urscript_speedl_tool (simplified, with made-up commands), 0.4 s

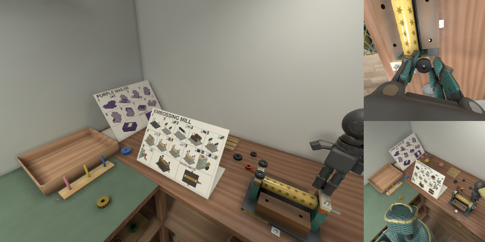R 486 436 367, -1 100 1, 84 0 54, 36. Base. Camera 598, 0 47 88, 100 0 0

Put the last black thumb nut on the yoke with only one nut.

speedl(in_tool([-0.004, -0.002, -0.010, 0.01, -0.01, 0.01]), a=5)
rq_move(157)
set_base([0.000, 0.000, 0.000])
